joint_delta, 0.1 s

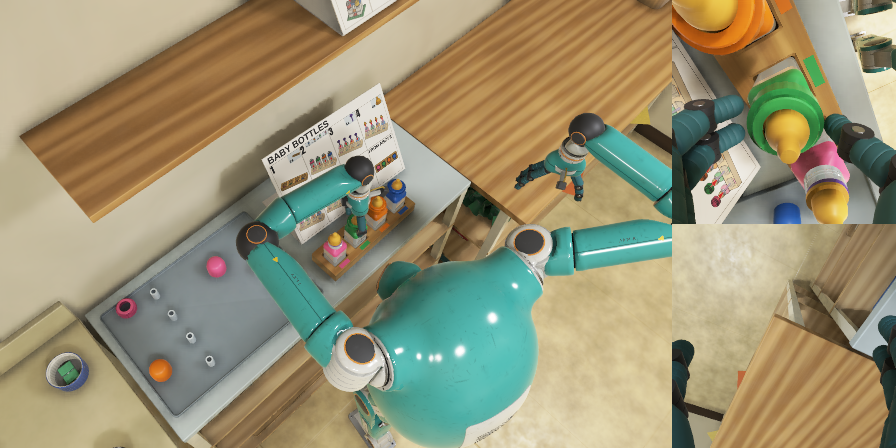R joints 84 146 -58 135 128 -96 -26, 151 -429 281, 0 0 -100, 75 66 0, 126, tips 0 -75 146, 12 74 147, -12 74 147. L joints 98 34 -74 100 -84 89 -111, 389 -15 130, -2 -1 -100, -96 30 2, 57, tips 0 38 145, 12 -36 146, -12 -36 147. Torso joints 486. Base. Camera -221 445 1453, 41 -27 -87, -52 -85 2

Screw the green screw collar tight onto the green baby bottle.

L506501493498505492783499t500500501i500500500m500499500 B500500500
